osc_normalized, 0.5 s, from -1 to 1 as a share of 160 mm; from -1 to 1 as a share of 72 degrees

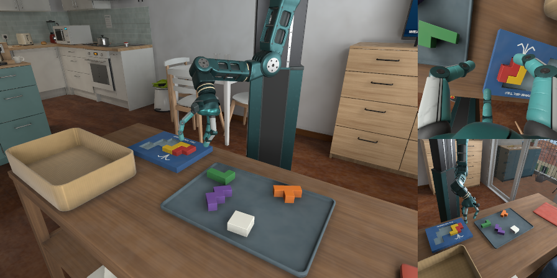R 330 -297 95, 17 -20 -97, -73 -68 1, 83, tips 0 -35 152, 54 31 153, -46 27 153. Base. Camera 1151 -173 475, -90 -10 -42, -10 99 -2

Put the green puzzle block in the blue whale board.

[0.398, 0.298, -0.004, 0.112, -0.069, -0.358, -0.14, 0.000, 0.000, 0.000, 0.000, 0.000, 0.000, 0.000, 0.000, 0.000, 0.000, 0.000, 0.000]
